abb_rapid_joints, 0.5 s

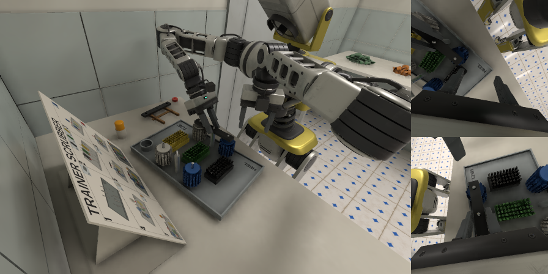R joints 96 59 -102 138 -74 52 -32, 267 -74 99, -14 57 -81, 97 23 0, 29. L joints 105 22 -81 138 -70 89 -21, 210 50 161, 0 0 -100, -68 73 0, 68. Torso joints 356. Base. Camera 664 355 511, -51 -60 -61, -79 61 7
T_ROB_R: MoveAbsJ [95.7,59.4,-101.6,137.9,-74.5,51.5,-32.1], vmax, fine, tool0;
T_ROB_R: g_MoveTo 28.7;
T_ROB_L: MoveAbsJ [105.2,22.3,-81.1,137.8,-69.8,89.0,-20.5], vmax, fine, tool0;
T_ROB_L: g_MoveTo 68.1;
Set_torso [356.2];
Set_base [0.0,0.0,0.0];

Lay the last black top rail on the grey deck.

T_ROB_R: MoveAbsJ [97.0,59.6,-100.0,137.9,-72.1,53.0,-32.0], vmax, fine, tool0;
T_ROB_R: g_MoveTo 38.2;
Set_base [-0.2,0.0,0.0];
